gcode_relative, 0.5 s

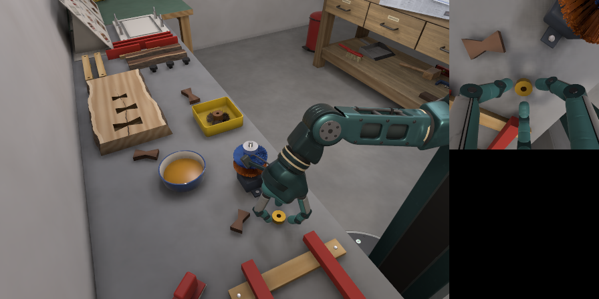R 411 -60 871, 0 0 -100, -98 -18 0, 42, tips 0 -30 152, 25 15 152, -25 15 152. Base. Camera 609 277 1430, -16 -71 -68, -96 26 -4

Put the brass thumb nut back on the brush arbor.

G91 G1 X-0.2 Y0.1 Z-11.7 A0.0 B0.0 C0.0 S41.9
M100 (thumb) 0.0 2.0 1.0
M100 (index) -0.7 -0.5 0.9
M100 (middle) 0.1 -1.0 0.9
